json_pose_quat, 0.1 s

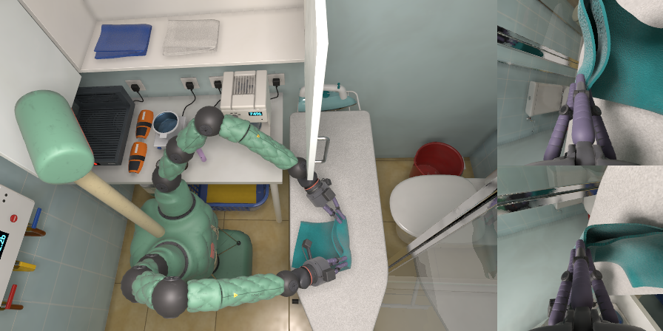R 703 -128 1071, 77 38 -51, -21 -60 -77, 9. L 704 25 1061, 61 -58 -54, -79 -51 -33, 10. Camera 543 -349 2297, -13 43 -89, 99 5 -12
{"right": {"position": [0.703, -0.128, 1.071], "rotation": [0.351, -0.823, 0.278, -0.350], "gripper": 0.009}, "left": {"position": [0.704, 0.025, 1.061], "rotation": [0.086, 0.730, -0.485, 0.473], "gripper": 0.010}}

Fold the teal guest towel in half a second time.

{"right": {"position": [0.704, -0.127, 1.074], "rotation": [0.313, -0.819, 0.340, -0.339], "gripper": 0.001}, "left": {"rotation": [0.087, 0.732, -0.485, 0.471], "gripper": 0.000}}
